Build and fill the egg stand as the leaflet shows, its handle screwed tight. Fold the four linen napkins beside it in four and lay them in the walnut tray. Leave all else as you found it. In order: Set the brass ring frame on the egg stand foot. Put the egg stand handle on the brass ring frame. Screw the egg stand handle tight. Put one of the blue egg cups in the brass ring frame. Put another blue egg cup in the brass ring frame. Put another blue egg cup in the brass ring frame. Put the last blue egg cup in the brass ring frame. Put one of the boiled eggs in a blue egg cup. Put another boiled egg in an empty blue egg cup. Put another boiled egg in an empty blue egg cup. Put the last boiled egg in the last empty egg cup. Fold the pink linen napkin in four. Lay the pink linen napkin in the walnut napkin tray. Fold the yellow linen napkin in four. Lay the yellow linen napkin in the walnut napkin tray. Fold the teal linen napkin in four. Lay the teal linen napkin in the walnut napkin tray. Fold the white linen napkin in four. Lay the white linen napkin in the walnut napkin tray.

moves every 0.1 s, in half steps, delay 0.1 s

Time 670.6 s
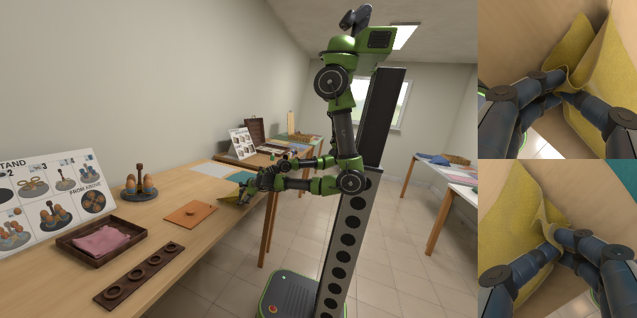C515 R541634569456587520584533543000t500494645i512505647m488504646e664570574 L520635521456587521469463588000t500510645i512499645m488499647e621567453

hold
hold
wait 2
R503498499t500521487i500484491m500485492 L501498498t500479489i500512493m500516491
R504498501t500507494i500497496m500498497 L502498497t500492495i500499498m500502496
R508496503t500489499i500511499m500513500 L504496493t500508500i500484501m500490499
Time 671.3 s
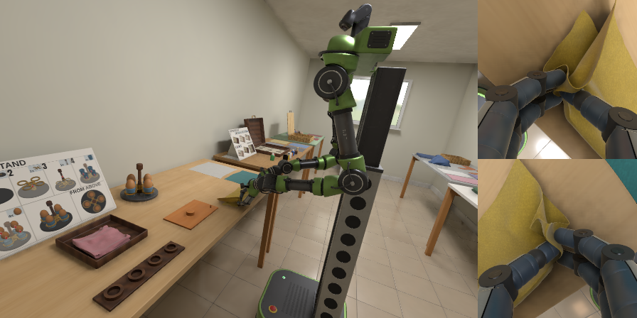C515 R543635568455587520584533543000t500494645i512506646m488504646e665569575 L521635520455587522470462588000t500510645i512499645m488498647e623566452

R508496503502500501500t500484501i500516501m500514501 L504498491t500514501m500480500
R509496504t500481502i500518502m500519502 L502498489t500516502i500480502m500479501
R508496503t500489501i500510501m500511501 L502498489t500509501i500488501m500486501
R509496504t500496500m500505500 L499498487i500494500m500495500
R508496506 L495498482
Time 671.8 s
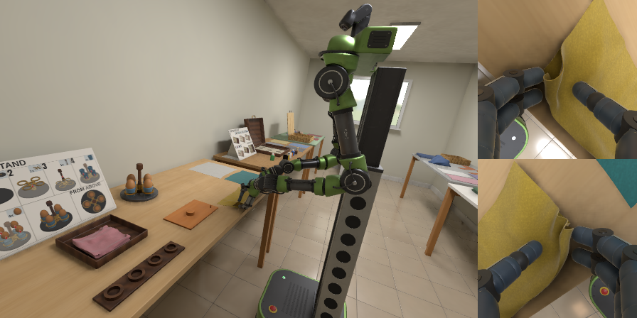C515 R544634569455587521584533544029t500476645i512522647m488522647e667569575 L522635519455587522470462588029t500524646i512478647m488478647e624566452

R508498510 L492500480
R507496512 L488500478
R505496513 L488500478
R505494511 L487498477
R503494509 L488494478
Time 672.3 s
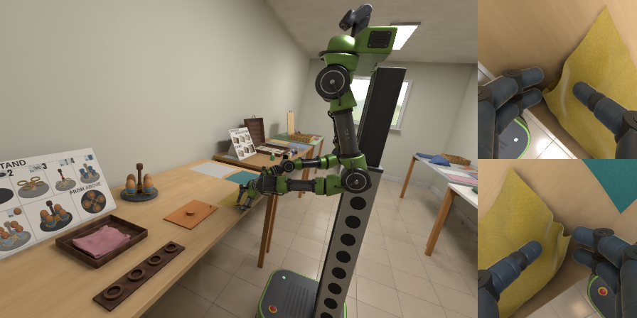C515 R546634571455587521584533544028t500476645i512522646m488522646e668568574 L520635514455587522470462588028t500524646i512478646m488478646e626566456

R503492507m500501500 L490490479i500499500m500499500
R502492504 L495488487500502500500
R502490501499498497500t500499500i500501500m500502500 L497486493498504499500t500502500i500498500m500498500
R500484500499496494500 L497480501495508497500i500498500
R498478499500494493500t500497500i500503500m500503500 L496472502491510496500t500504500i500496500m500496500
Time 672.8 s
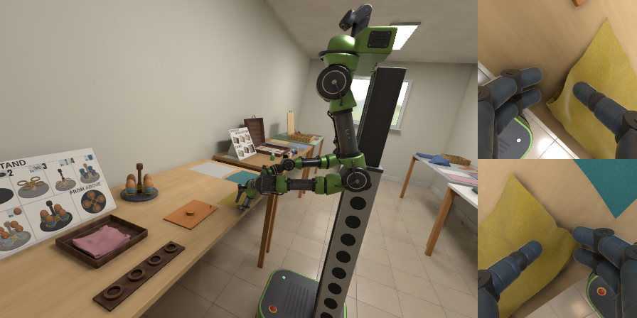C515 R546632572455587520584533544030t500476645i512523646m488523646e669568573 L518633511456587522471463588030t500524646i512477646m488477647e627566460

R497472498501492491500t500497500 L494468506488514492500
R494468494501490488500t500496500i500504500m500504500 L493466507487518491500t500504500i500496500m500496500
R490466491500486486500t500496500i500504500m500504500 L492468512485522487500t500503500i500497500m500497500
R486468488501482484500t500496500i500504500m500504500 L493472517483524486500t500504500i500496500m500496500
R483474486502480482500t500496500i500504500m500504500 L490474525482524483500
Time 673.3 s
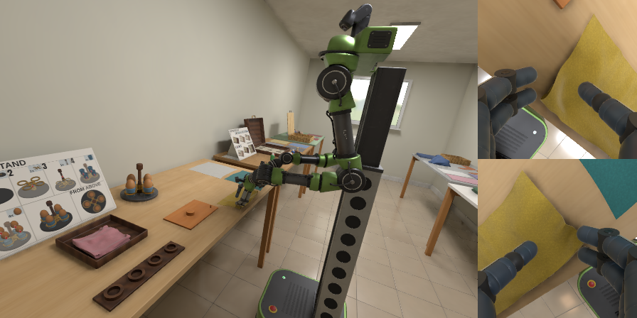C515 R545626571461590517582526550039t500471645i512527647m488528647e667569572 L517626513463591519480473594040t500529646i512472647m488472647e623567461

R480478484502480482500t500496500i500504500m500504500 L492478530482522483500t500504500i500496500m500496500
R480482484501484484500i500504500 L490480532484520484500
R481484485501486488500t500498500m500503500 L493484532487518487500i500497500
R487488487500490493500 L495488525490516491500
R492492490499494494500t500499500m500501500 L498492518494510494500m500499500
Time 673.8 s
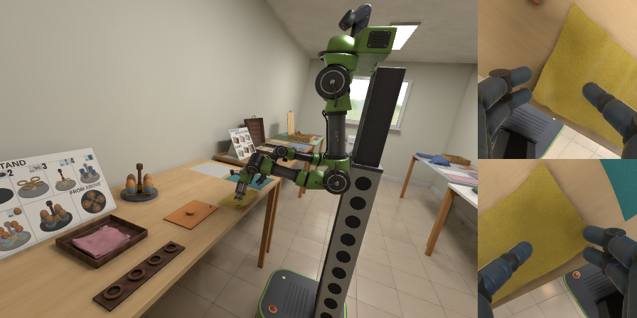C515 R541622568469594514578517561048t500467645i512532647m488532647e659571571 L515622519476596512493486599049t500533646i512468647m488468647e611571462

R496496495 L501494510498506496500
L502498504
hold
hold
hold
R502500497500498500500 L498498503498502499500
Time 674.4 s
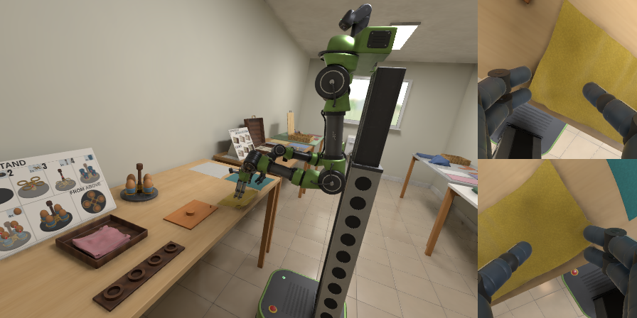C515 R540622567471595513577515562049t500466645i512533647m488533647e656572571 L515622521478597511496488599049t500534646i512467647m488467647e607572463

R502500494501496498500 L494498508498504496500
R502500487502492497500 L488498518494508491500
R499500480503486495500 L483500529493512486500
R499502473503482495500 L478500540489516481500
R497504464504478493500 L476500546488520475500
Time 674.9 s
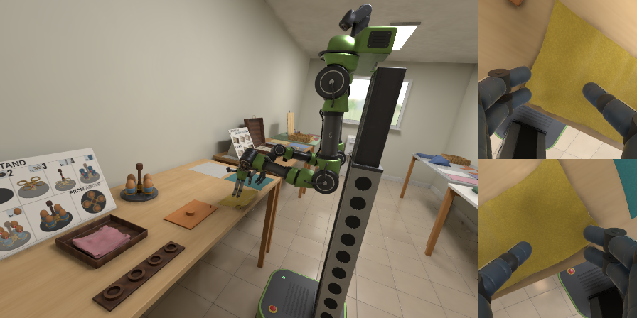C515 R540622564472595513574513566049t500466645i512533647m488533647e655572572 L513622524484598509501491600049t500534646i512467647m488467647e602573465

R495506461504474493500 L478500550486522474500
R493508457506472492500 L484500552486524471500
R491508456506474492500 L493500553486524474500
R490510454507476490500 L500502553488524475500
R490512454507478490500 L508506553490522479500
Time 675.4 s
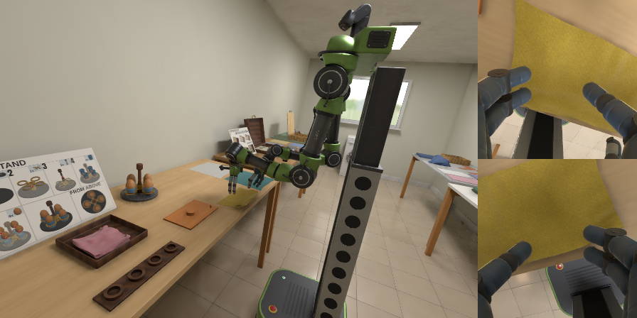C515 R538624556475596512561506579049t500466645i512533647m488533647e650573572 L510622535504600499516500599049t500534646i512467647m488467647e582574475

R489512456506480492500 L511510556492522480500
R487514458507482493500 L515516556492520483500
R487514462506482494500 L516518554494520484500
R489512466504484493500 L516520547495516487500
R492510473503488495500 L515518539498514489500
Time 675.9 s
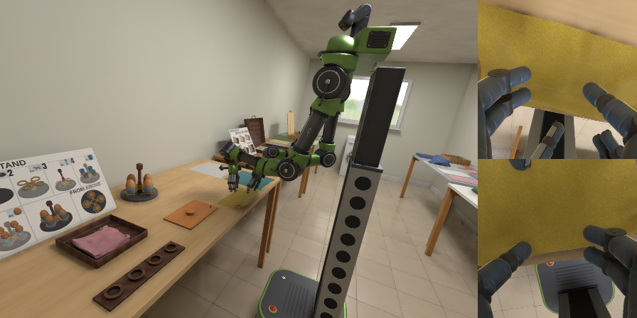C515 R535627547479597514549499587049t500466645i512533647m488533647e641574572 L513626546517598491532503595049t500534646i512467647m488467647e570571485

R495506479502492497500 L514514529498510492500
R496504488 L511508519499506494500
R500502493 L508504510499504497500
R501500496500498500500
hold
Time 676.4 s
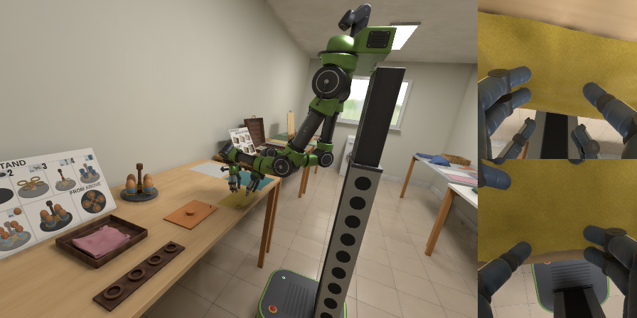C515 R534628544480597514545496589049t500466645i512533647m488533647e637574571 L515628551521597488538503593049t500534646i512467647m488467647e565569489

L500498500
hold
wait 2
R502502501 L503502499
R503508499 L502506501
R503516499 L502516501500498500500
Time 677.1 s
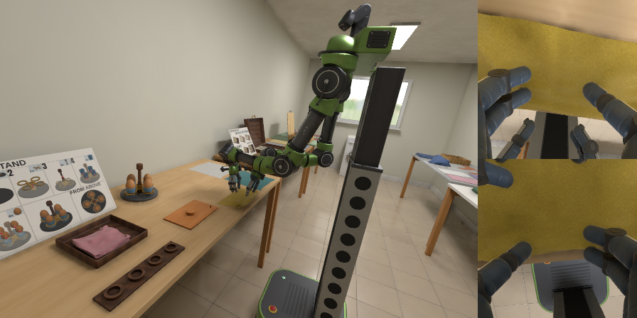C515 R534628544480597514545496589049t500466645i512533647m488533647e637574571 L515628551521597488538503593049t500534646i512467647m488467647e565569490

R501524498 L499522502
R501528498 L501528503499498502500
R500530500502500501500 L501528503499498502500
R501524498 L501524503
R501516498 L502518501
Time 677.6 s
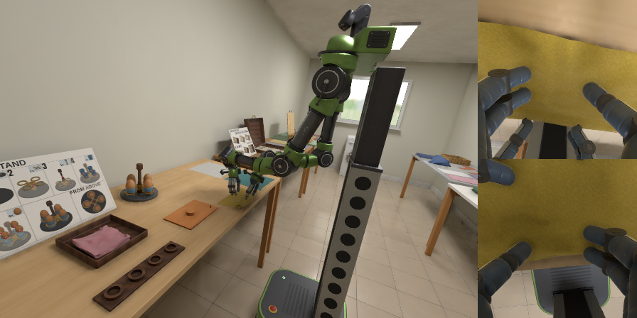C515 R534634544480597514545496589049t500466645i512533647m488533647e637574571 L514634552521597488537504593049t500534646i512467647m488467647e565568490

R503512499 L502514501
R502512501 L503512499
R502512501 L501510498
R502510501 L501510498
R501508498 L500508500
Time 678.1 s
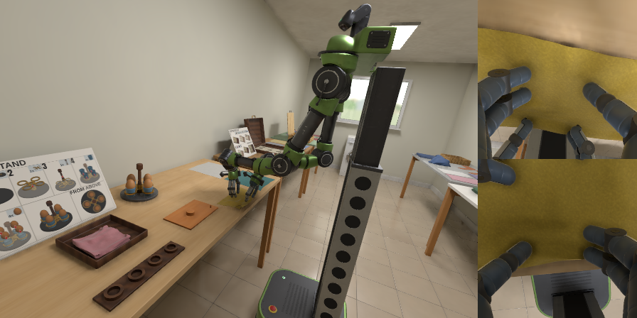C515 R534637544480597515545496589049t500466645i512533647m488533647e637574571 L514637552521597488537504593049t500534646i512467647m488467647e564568491

R501506498 L502506501
R501506498 L503504499
L503504499
hold
hold
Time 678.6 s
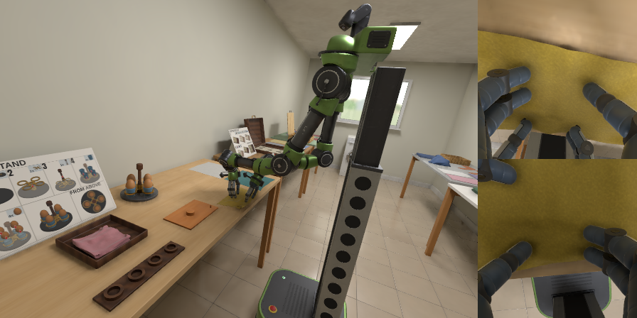C515 R534638544480597515545496589049t500466645i512533647m488533646e636574571 L514638552521597488536504593050t500534646i512466646m488467647e564568491

Lt500501500i500501500
Rt500499500
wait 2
Rt500504500i500495500m500495500 Lt500495500i500505500m500505500
R502504501 L501504498
R502504501501500498500t500505500i500495500 Lm500505500
Rt500505500i500495500m500495500 L502504497498500499500t500495500i500504500m500505500
R503504499i500495500 Lt500495500i500504500m500505500
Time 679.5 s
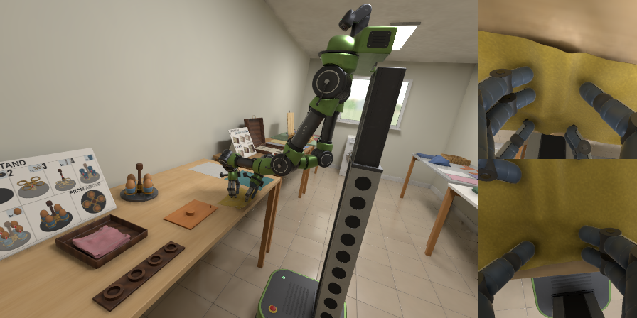C515 R534638544480597515545495589042t500470645i512528647m488530646e636574571 L514638552521597488536504593042t500530645i512469646m488472647e564568491

Rt500505500i500495500m500495500 Lt500495500i500504500m500505500
R504504501503500499500t500505500i500495500 L503504499497500501500t500495500i500504500m500505500
Ri500495500m500496500 Lt500495500i500504500m500505500
Rt500505500i500495500m500496500 Lt500495500i500504500m500505500
R503504499503502499500i500495500m500496500 L502504497497502501500t500495500i500504501m500505500
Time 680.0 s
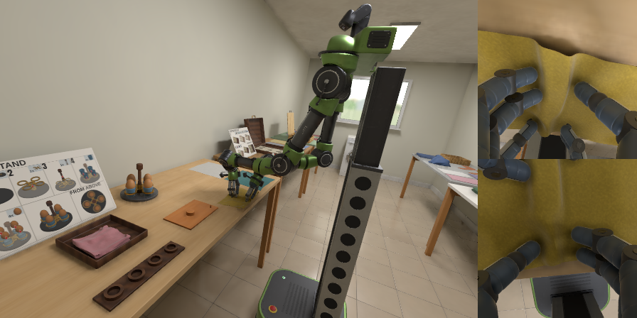C515 R534638544480597516544495589031t500475645i512521647m488525646e636574571 L514638553521597487536505593031t500525645i512473646m488479647e564568491

R503504499504502498500t500505500i500495500m500496500 Lt500495500i500504501m500505500
Rt500504500i500495500m500496500 L502504497496502502500t500495500i500504500m500505500
R503504502504500498500t500504500i500495500m500496500 Lt500495500i500505500m500505500
R503504502504500498500t500504500i500495500m500496500 L503504499496500502500t500495500i500505500m500505500
R503504502505500496500t500504500i500495500m500496500 L503504499494500501500t500495500i500505500m500505500
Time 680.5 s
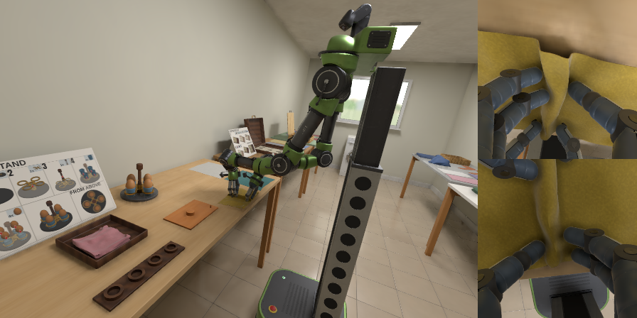C515 R534638544481597517545493589019t500480645i512514647m488520646e635574571 L514638552519597485537506593019t500518645i512478646m488486647e564568492

R504504501505502496500t500504500i500495500m500496500 Lt500495500i500505500m500505500
R504504501505502496500t500504500i500495500m500496500 L504504498494502501500t500495500i500505500m500505500
Rt500504500i500495500m500496500 L504504498493502503500t500495500i500505500m500505500
Rt500504500i500495500m500496500 L504504498492502502500t500495500i500505500m500505500
Rt500504500i500495500m500495500 Lt500496500i500505500m500506500
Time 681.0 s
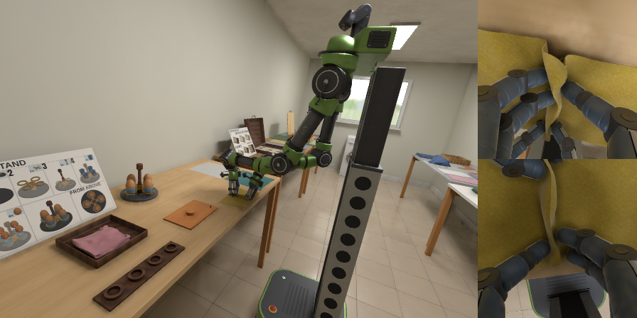C515 R534638544483596520546490588008t500485645i512507647m488515646e634574571 L514638552518597482538510592006t500511645i512484647m488493647e563567492

Rt500504500i500494499 Lt500496500i500505500m500506500
Rt500504500m500495500 L501504498497502501500t500495500i500505500m500506499
Rt500504500i500496499m500495500 Lt500495500i500505500
Rt500505500m500495500 Lt500496500i500506500m500504499
Rt500505500i500496499m500495500 Lt500499499i500506499m500504498
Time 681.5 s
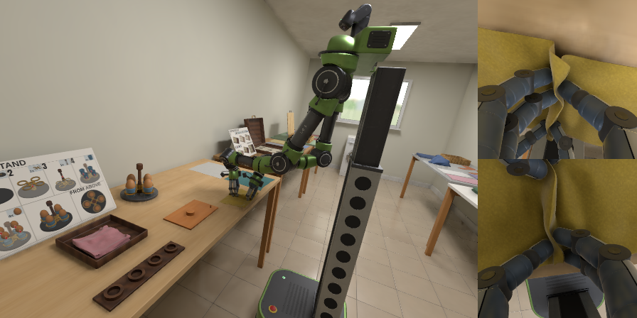C515 R534638544483596520546489588002t500489646i512504647m488511647e634574571 L514637553518596479539513591000t500509646i512488647m488495649e563567493

Rt500505498i500495498m500496499 Li500507499
Rt500514493i500486494m500488495 Li500507499
Rt500523487i500479489m500481491 Lt500489495i500508496m500511495
Rt500525486i500477488m500480491 Lt500480490i500514493m500517491
R503504499t500524486 L503506499t500473485i500519490m500523488
Rm500482491
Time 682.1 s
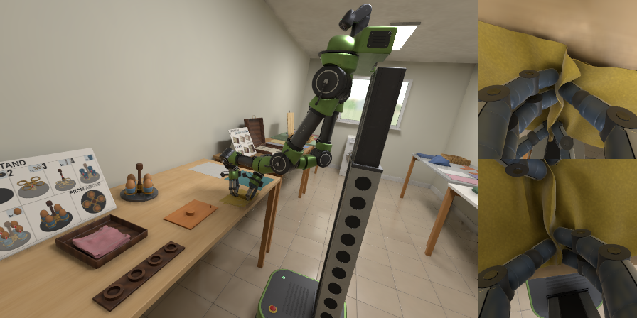C515 R534638544483596521546489588000t500491645i512505648m488508646e634574571 L514638552518596479539513591000t500509646i512493646m488495648e563567493

hold
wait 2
R503500499 L501502498
R504496501 L501496498503498499500
R504488501496498502500 L501488498506498499500
R506478499493498503500 L501478498508498498500
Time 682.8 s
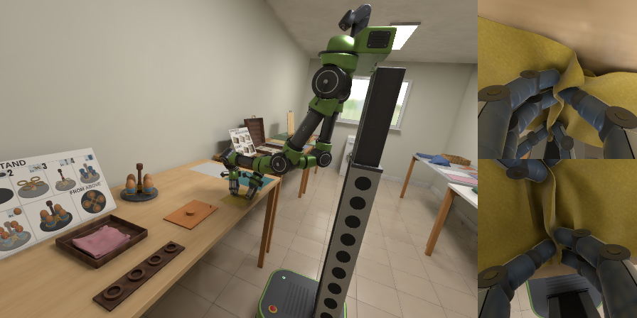C515 R534637544483596520546489588000t500491645i512505648m488507646e634574571 L515637552518596480538512592000t500507645i512495645m488495648e563567493

R504466498491498503500 L501464498509498497500i500515492
R506456499489498505500 L498454499511496498500
R504448501488496507500 L498446499512496496500
R504442501487496505500 L498442499512496496500
R504440501 L499438502509498497500
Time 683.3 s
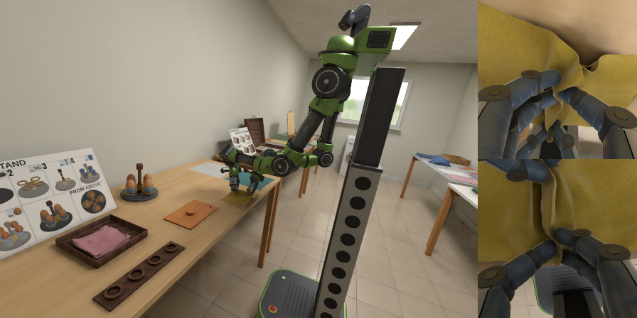C515 R534629544479597513544497590000t500492645i512505648m488507646e637574571 L515630552521597487537504593000t500507645i512495645m488495648e565568490

R503438502 L499436504
R505438503 L500434507
R506438506 L502434508
R507438507 L504436512
R509438511 L504436515
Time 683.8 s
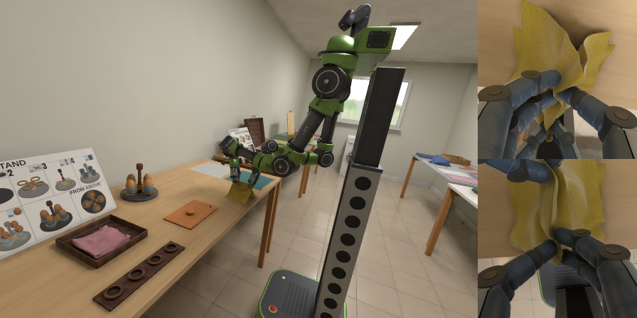C515 R534617545478597510543500590000t500492645i512505648m488507646e638574571 L515617553522597490536501593000t500507645i512495645m488495648e565569490

R510438514500502500500 L507438519500502500500
R511440519 L506440523
R514446526 L510446531
R515452534 L512450539
R520460542 L516458547
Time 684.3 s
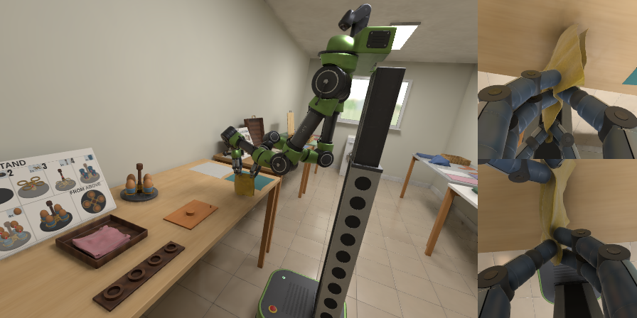C515 R535605549478597510544501590000t500492645i512505648m488507646e638574571 L516605557522597490537501593000t500507645i512495645m488495648e563567492

R524466547500502500500 L519466551
R526472551 L521472555502502501500
R526478551 L521476555
R525482553 L522480556
R526484554 L521482558
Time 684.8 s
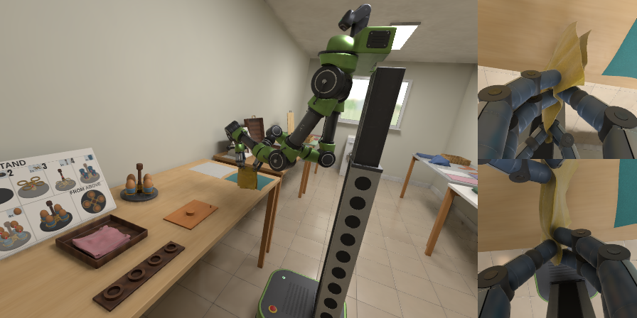C515 R539598560477597510545501589000t500492645i512505648m488507646e641574571 L520599568522597490538501593000t500507645i512495645m488495648e562565498

R525488556501502498500 L521486558500500500500
R527492557 L523490559
R525494556 L523494559
R528496555 L523494559502502501500
R528496555 L523494559
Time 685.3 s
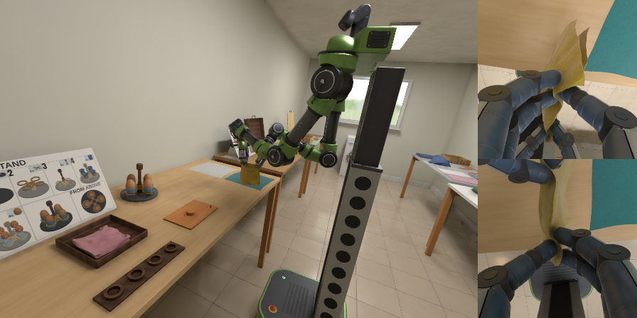C515 R544596572478597511546501589000t500492645i512505648m488507646e644574570 L525597580522597489538502592000t500507645i512495645m488495648e561562505

R528496555 L524496557
R528496555 L525496560
R526496554500502500500 L524496557
R526498551 L521496555
R524498547 L520496549
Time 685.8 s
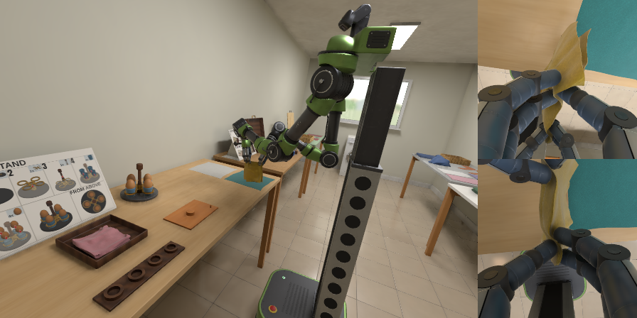C515 R549596584478597511546501589000t500492645i512505648m488507646e646573568 L530596592522597489539502592000t500507645i512495645m488495648e560559512

R520498538 L518496541
R516498530 L514496533
R513498521 L509498523
R509498511 L504498515
R507500504 L503498507
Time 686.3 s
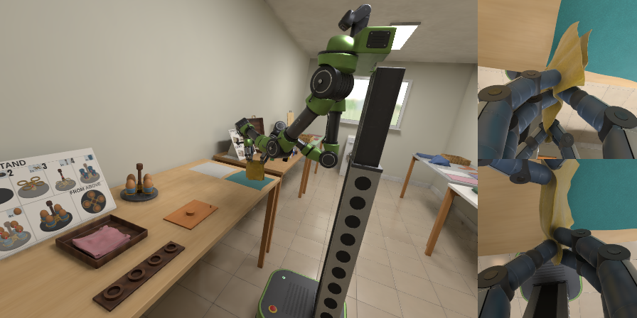C515 R552596591478597511547501588000t500492645i512505648m488507646e646573567 L534596600522597489539501592000t500507645i512495645m488495648e560556517

hold
hold
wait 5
B501503500
B503508500
B505515500
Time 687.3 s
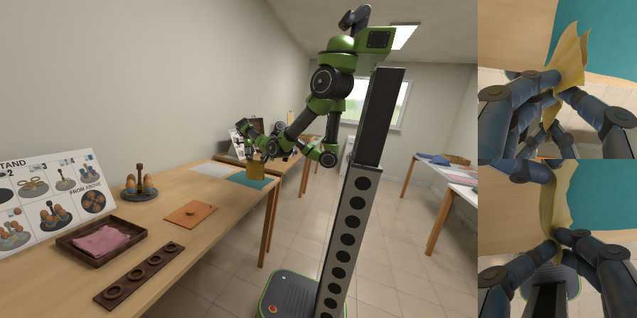C515 R552596592478597511547501588000t500492645i512505648m488507646e645573566 L534596601522597489539501592000t500507645i512495645m488495648e560556518

R500498493 B508521500
B510527501
B512533501
B514539501
B516544500
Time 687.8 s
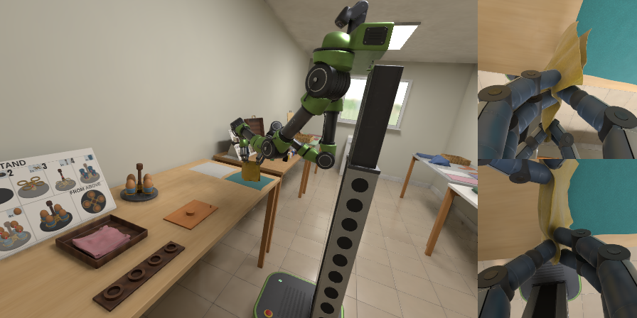C515 R544596583478597511546501589000t500492645i512505648m488507646e637573558 L525596592522597489539501592000t500507645i512495645m488495648e552556509

B517548500
B519552500
B521557501
B522561501
B523564501
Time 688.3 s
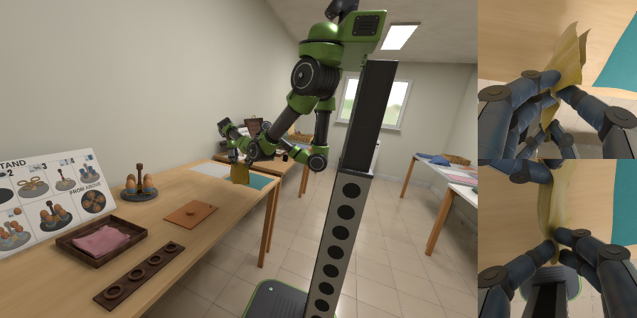C515 R525596563478597511546501589000t500492645i512505648m488507646e618573538 L506596572522597489539501592000t500507645i512495645m488495648e533556489

B524567501
B525569501
B526571501
B526572501
B526573501
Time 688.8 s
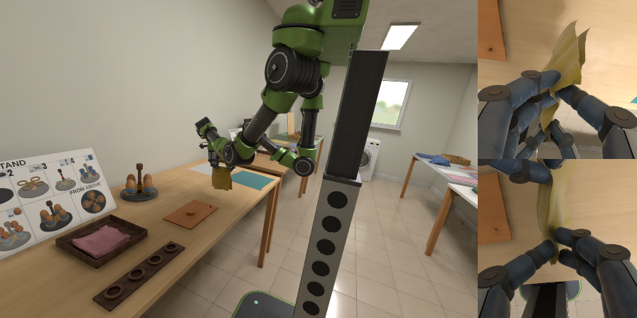C515 R499596536478597511546501589000t500492645i512505648m488507646e592573512 L480596545522597490538501592000t500507645i512495645m488495648e507556463

B526572501
B527572501
B526571501
B525570501
B524567501
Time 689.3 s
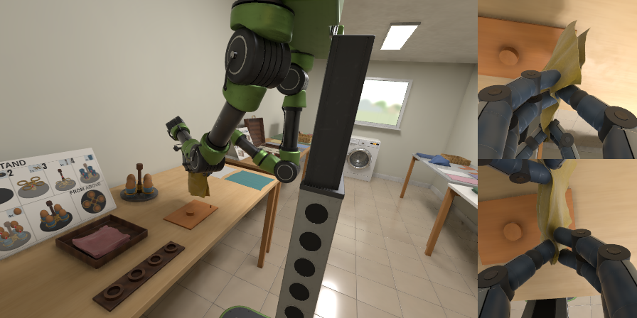C515 R471596508478597511546501589000t500492645i512505648m488507646e564573483 L452596516522597490538501592000t500507645i512495645m488495648e479556434

B524565501
B523562501
B521559500
B520554500
B518550501
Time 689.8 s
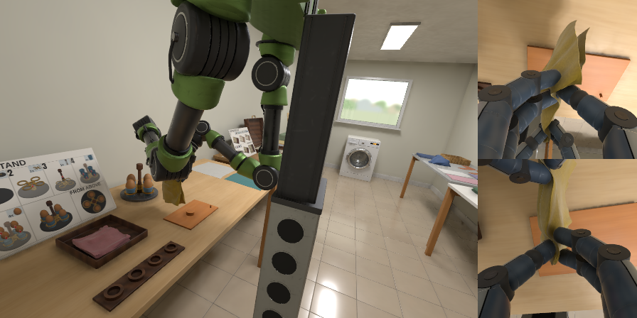C515 R446596482478597511545501589000t500492645i512505648m488507646e540573458 L427596490522597490538501593000t500507645i512495645m488495648e455556408

B516545501
B514540500
B513534500
B511529501
B508523501
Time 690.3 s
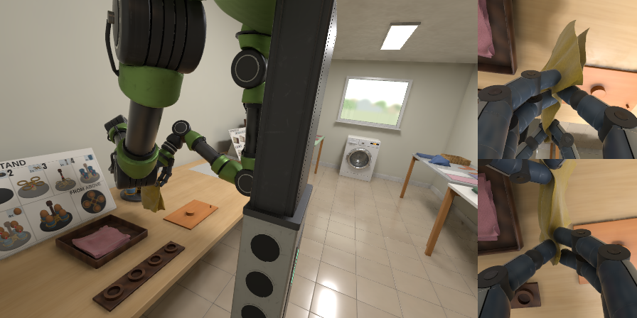C515 R429596464478597511545500589000t500492645i512505648m488507646e523573440 L411596473522597490538501593000t500507645i512495645m488495648e439556391

B506517500
B504510500
hold
hold
hold
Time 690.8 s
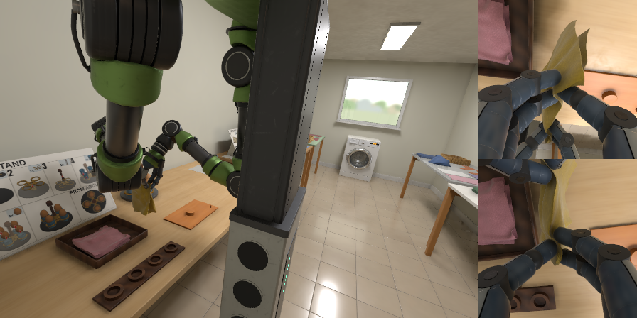C515 R423596458478597511545500589000t500492645i512505648m488507646e517573435 L405596466522597490537501593000t500507645i512495645m488495648e433556385

R503500499 L503498499500500500500
R499498497
hold
R501498496
hold
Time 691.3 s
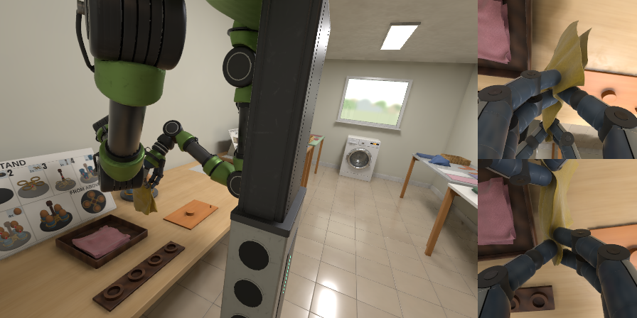C515 R423596459478597510545501589000t500492645i512505648m488507646e517573435 L405596467522597490538501593000t500507645i512495645m488495648e433556385

hold
R504500498 L500502500
R502504497 L500504500
R502510497 L499510497
R503516495 L498516496
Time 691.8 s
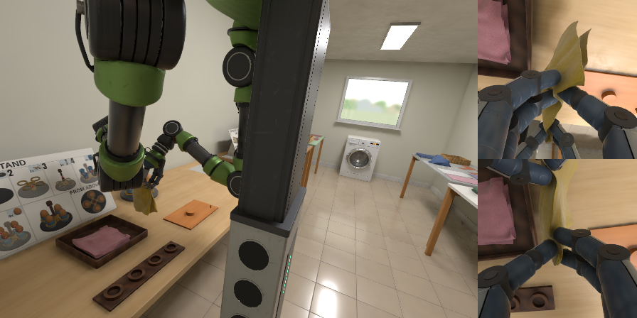C515 R424596459478597510545501589000t500492645i512505648m488507646e517573435 L405597467522597490538501593000t500507645i512495645m488495648e433556385

R504524493 L497524493
R504530491 L497530493
R503538488 L497534491502502501500
R501540484500502500500 L495538487
R499540480501502498500 L492538483504500501500
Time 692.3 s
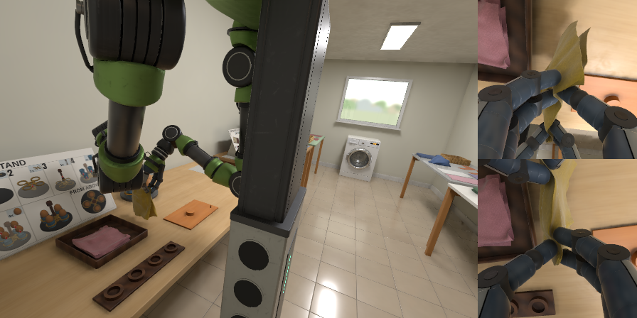C515 R424601458478597511545501589000t500492645i512505648m488507646e519573434 L405602466522597490538501593000t500507645i512495645m488495648e433556384

R498538474 L491536477506500499500
R494534469504500498500 L488532471507500497500
R491530463507498497500 L487526465507500497500
R489522459507498497500 L484518460507500497500
R487516455507500497500 L482514459508498498500
